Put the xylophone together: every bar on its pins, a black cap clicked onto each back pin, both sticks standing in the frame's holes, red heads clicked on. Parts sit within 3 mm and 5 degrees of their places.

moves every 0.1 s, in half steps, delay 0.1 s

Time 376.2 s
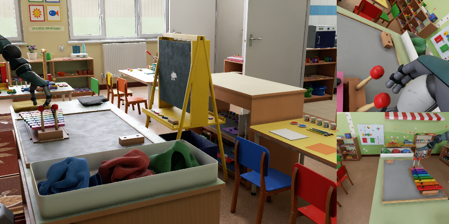C514 R363584636499600498595501469038t515520624i524573625m506574625e254498663

hold
hold
hold
R490490439503504498500t500494500i500506500m500506500
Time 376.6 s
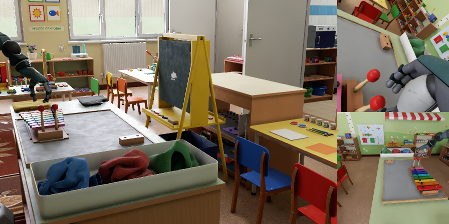C514 R363582636499600498595501469038t515520624i524573625m506574625e254498664

R488474408503510498500
R488464384503514498500
R486462381503514498500
R485468391502512499500
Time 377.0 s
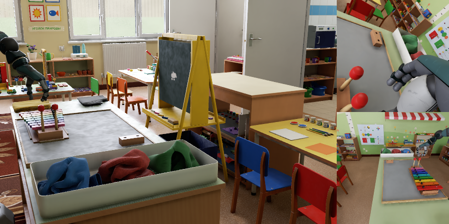C514 R364576624499600499592500461049t515515624i524579625m506579625e255499660

R482478411502508499500
R484490437
R485498458503500498500
hold
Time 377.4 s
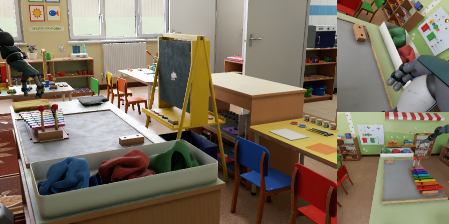C514 R364572614499600498590500456050t515514624i524579625m506580625e256500658

hold
hold
R485502470
hold
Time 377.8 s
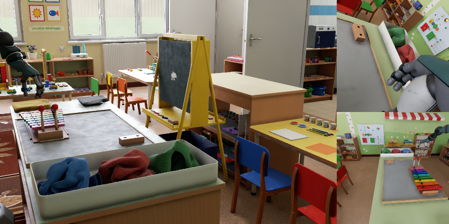C514 R363572614499600499590500455050t515514624i524579625m506580625e256500658

hold
hold
hold
hold
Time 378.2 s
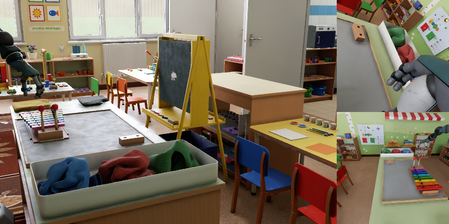C514 R363571614499600499590500455050t515514624i524579625m506580625e256500658

done
